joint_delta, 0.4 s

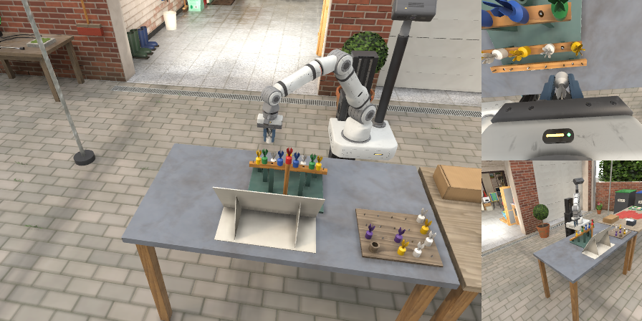R joints 54 31 76 0 73 -51, 418 -487 239, 0 0 -100, -5 -100 0, 25. Torso joints 422. Base. Camera 1704 -461 1126, -78 -10 -62, -12 99 -1

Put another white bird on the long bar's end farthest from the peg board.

R557589447497462445492 B500500500
